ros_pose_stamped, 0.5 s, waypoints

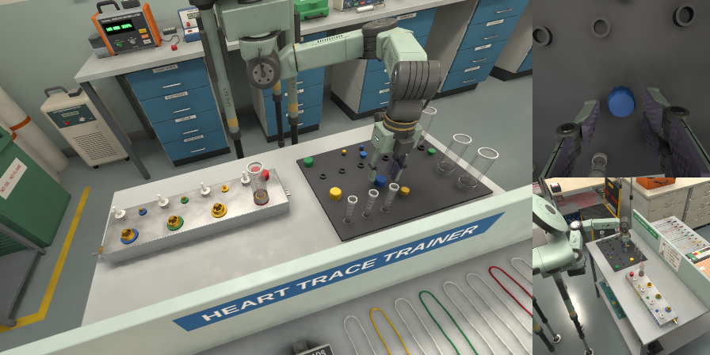R 677 186 49, 0 0 -100, 13 99 0, 43. Base. Camera 1040 -175 521, -69 11 -71, 26 96 -11
pose: {position: {x: 0.6771, y: 0.1864, z: 0.0494}, orientation: {x: 0.064, y: 0.998, z: 0.001, w: 0.000}}
gripper: {position: 0.0432}
base: {forward: 0.0000, left: 0.0000, turn_left: 0.000}

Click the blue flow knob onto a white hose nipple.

pose: {position: {x: 0.6769, y: 0.1862, z: 0.0306}, orientation: {x: 0.064, y: 0.998, z: 0.001, w: 0.001}}
base: {forward: -0.0001, left: -0.0001, turn_left: 0.000}
